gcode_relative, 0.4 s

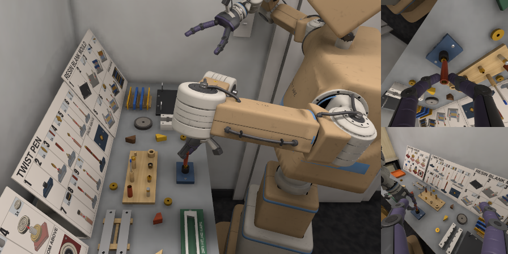R 401 -139 382, 55 70 -45, 80 -60 4, 126, tips 0 -74 146, 0 74 147. L 371 101 102, 32 -17 -93, 46 89 0, 12, tips 0 14 145, 0 -14 147. Base. Camera 231 809 784, 15 -77 -62, -97 -25 7

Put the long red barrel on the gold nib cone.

T2 G91 G1 X-1.4 Y-1.0 Z-1.3 A0.0 B0.0 C0.0 S0.0
